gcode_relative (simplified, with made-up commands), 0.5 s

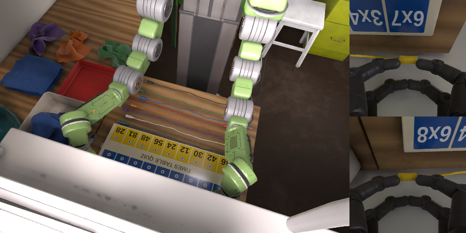R 716 -270 76, 37 0 -93, 2 100 0, 22, tips 18 -18 131, 18 19 131, -18 6 130, -18 -6 130. L 724 226 77, 37 -1 -93, 2 100 0, 21, tips 18 19 131, 18 -19 131, -18 -6 130, -18 6 130. Base. Camera 845 95 942, -47 -12 -88, -29 96 2

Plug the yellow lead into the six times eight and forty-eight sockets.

T1 G91 G1 X-58.9 Y14.5 Z1.2 A0.2 B4.5 C0.0 S6.5
T1 M100 (thumb) 0.0 -1.2 1.2
T1 M100 (index) 0.0 -1.7 -1.9
T2 G91 G1 X-60.9 Y5.6 Z2.0 A0.0 B4.4 C0.0 S6.4
